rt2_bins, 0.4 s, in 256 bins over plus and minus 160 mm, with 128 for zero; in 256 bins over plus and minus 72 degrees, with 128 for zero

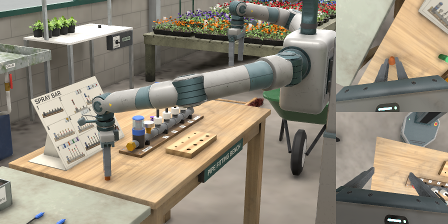R 473 -379 270, 0 0 -100, 0 100 0, 128. L 623 600 34, 0 0 -100, 61 -79 0, 23. Base. Camera -354 2110 842, 41 -86 -31, -90 -44 0

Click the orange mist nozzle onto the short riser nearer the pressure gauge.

0 128 128 128 128 128 128 0 104 85 158 128 128 128 255 128 128 128
